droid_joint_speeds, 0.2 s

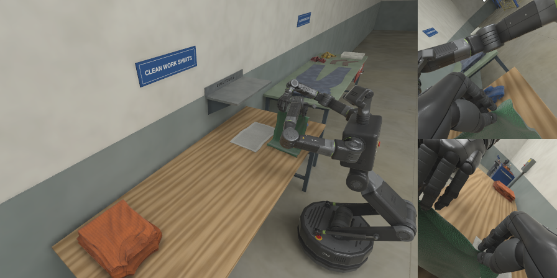R joints 101 36 -64 70 124 -82 -49, 558 -117 256, 0 28 -96, 2 96 28, 0, tips 15 36 125, 22 51 126, 4 50 125, -12 47 122, -28 49 109. L joints 105 21 -69 100 109 -59 -11, 408 -108 264, 0 -29 -96, 2 96 -29, 0, tips 14 -37 126, 22 -53 127, 3 -51 126, -13 -47 121, -28 -48 109. Torso joints 192. Base. Camera 27 1510 1045, 52 -67 -53, -81 -59 -5

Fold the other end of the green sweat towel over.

[0.00, -0.07, -0.16, 0.05, -0.04, 0.15, 0.02, 1.00, 0.000, 0.000, 0.000, 0.000, 0.000, 0.000, 0.000, 0.000, 0.000, 0.000, 0.000, 0.000, 0.000, 0.000, 0.000, -0.09, 0.19, 0.02, 0.13, 0.02, -0.07, -0.08, 1.00, 0.000, 0.000, 0.000, 0.000, 0.000, 0.000, 0.000, 0.000, 0.000, 0.000, 0.000, 0.000, 0.000, 0.000, 0.000, 0.002, 0.000, 0.000, 0.00]
